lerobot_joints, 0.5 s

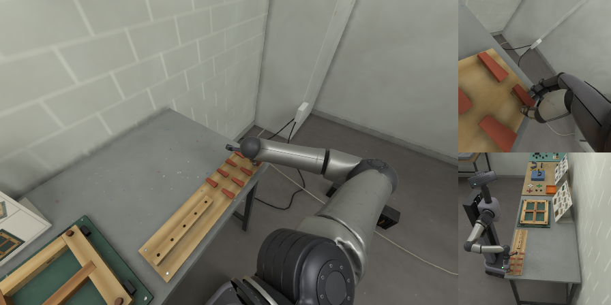R joints 127 101 39 118 -139 -89 105, 363 -453 19, 0 0 -100, 18 -98 0, 16, tips 13 25 104, 20 54 105, 5 54 106, -8 34 52. Torso joints 775. Base. Head -43 48. Camera 107 -57 588, 49 -46 -74, -68 -73 0
{"j1.pos": 126.7, "j2.pos": 100.8, "j3.pos": 39.1, "j4.pos": 118.3, "j5.pos": -139.2, "j6.pos": -88.8, "j7.pos": 104.8, "grip.pos": 20, "thumb_x.pos": 12.9, "thumb_y.pos": 25.2, "thumb_z.pos": 104.4, "index_x.pos": 19.7, "index_y.pos": 54.2, "index_z.pos": 105.4, "middle_x.pos": 5.3, "middle_y.pos": 54.1, "middle_z.pos": 105.5, "ring_x.pos": -8.4, "ring_y.pos": 33.9, "ring_z.pos": 51.6, "t1.pos": 774.8, "forward.pos": 0.0, "left.pos": 0.0, "turn_left.pos": 0.0, "pan.pos": -43.2, "tilt.pos": 48.0}

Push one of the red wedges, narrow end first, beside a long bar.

{"j1.pos": 129.5, "j2.pos": 103.0, "j3.pos": 46.6, "j4.pos": 120.9, "j5.pos": -136.1, "j6.pos": -96.6, "j7.pos": 98.5, "grip.pos": 2, "thumb_x.pos": 13.6, "thumb_y.pos": 33.7, "thumb_z.pos": 102.2, "index_x.pos": 19.4, "index_y.pos": 50.9, "index_z.pos": 104.6, "middle_x.pos": 5.2, "middle_y.pos": 49.2, "middle_z.pos": 103.6, "ring_x.pos": -8.4, "ring_y.pos": 33.9, "ring_z.pos": 49.2, "t1.pos": 774.8, "forward.pos": -0.1, "left.pos": 0.1, "turn_left.pos": 0.0, "pan.pos": -43.2, "tilt.pos": 48.0}
